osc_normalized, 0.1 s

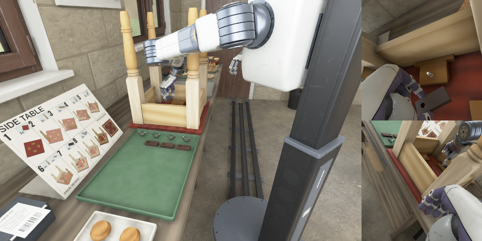R 477 -277 965, -12 7 -99, 17 98 5, 60, tips 15 9 124, 21 84 125, 4 85 126, -13 85 122, -28 87 109. L 619 154 863, -6 -12 -99, -28 -95 14, 11, tips 14 -29 124, 16 -65 125, 6 -45 63, -10 -43 56, -22 -42 51. Base. Camera -342 644 1284, 76 -45 -47, -52 -85 -3

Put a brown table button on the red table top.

[0.000, 0.000, 0.000, 0.000, 0.000, 0.000, -0.25, 0.000, 0.000, 0.000, 0.000, 0.000, 0.000, 0.000, 0.000, 0.000, 0.000, 0.000, 0.000, 0.000, 0.000, 0.000, 0.016, 0.043, -0.026, 0.045, -0.022, 0.013, 1.00, 0.000, 0.000, 0.000, 0.000, 0.000, 0.000, 0.000, 0.000, 0.000, 0.000, 0.000, 0.000, 0.000, 0.000, 0.000, 0.000, 0.000, 0.000]
